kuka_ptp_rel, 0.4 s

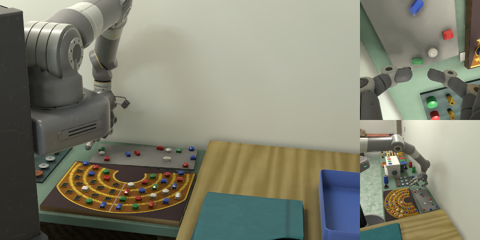R joints -31 81 27 59 -48 61 -159, 518 469 54, -11 -4 -99, -93 -36 11, 25, tips 0 -25 158, 30 123 159, 0 23 161, -30 124 157. Torso joints 899. Base. Camera -590 -1088 892, 64 67 -37, 73 -68 2

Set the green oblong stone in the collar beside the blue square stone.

PTP_REL {A1 -0.17, A2 0.49, A3 -0.16, A4 -0.57, A5 -0.09, A6 0.14, A7 -0.06}
GRIP(25.2)
